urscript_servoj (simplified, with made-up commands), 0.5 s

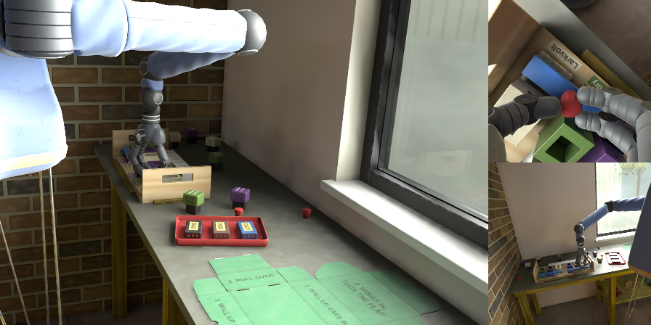R joints 90 7 -110 101 -70 -4 80, 632 132 931, -1 1 -100, -22 97 1, 16, tips 0 -21 158, 15 17 160, -15 17 160. Torso joints 845. Base. Camera -478 -1319 1518, 71 65 -28, 69 -72 6
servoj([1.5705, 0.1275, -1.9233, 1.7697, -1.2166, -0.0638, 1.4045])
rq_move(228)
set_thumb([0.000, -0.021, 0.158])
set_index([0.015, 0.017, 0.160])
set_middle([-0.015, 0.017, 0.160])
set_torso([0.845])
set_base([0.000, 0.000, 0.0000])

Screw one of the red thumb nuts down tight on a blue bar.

servoj([1.4989, 0.1488, -1.8307, 1.7617, -1.3130, -0.1191, 2.3385])
rq_move(254)
set_thumb([0.000, -0.005, 0.148])
set_index([0.015, 0.003, 0.153])
set_middle([-0.015, 0.002, 0.152])
set_torso([0.844])
set_base([0.000, 0.000, 0.0002])
